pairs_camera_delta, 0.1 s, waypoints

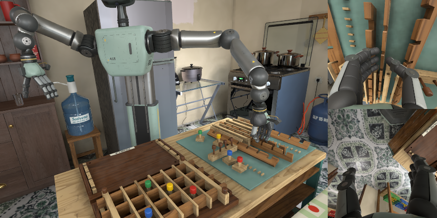R -575 -64 914, 6 95 32, 97 2 -24, 126, tips 0 -75 145, 23 74 147, 0 74 147, -23 74 147. L 472 143 980, 19 90 38, -83 35 -43, 15, tips 0 17 145, 23 -16 146, 0 -16 147, -23 -16 146. Base. Camera 542, -6 -95 -32

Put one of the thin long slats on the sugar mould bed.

R: position x=+0 y=+0 z=+0 rotation rx=-0.1 ry=+0.0 rz=+0.0 index index_x=+0 index_y=+0 index_z=+0 middle middle_x=+0 middle_y=+0 middle_z=+0 ring ring_x=+0 ring_y=+0 ring_z=+0 | L: position x=+0 y=+8 z=+2 rotation rx=-0.1 ry=-0.7 rz=+0.2 grip=+1 thumb thumb_x=+0 thumb_y=+1 thumb_z=+0 index index_x=+0 index_y=-1 index_z=+0 middle middle_x=+0 middle_y=+0 middle_z=+0 ring ring_x=+0 ring_y=+0 ring_z=+0 | base forward=+0 left=+0 turn_left=+0.0
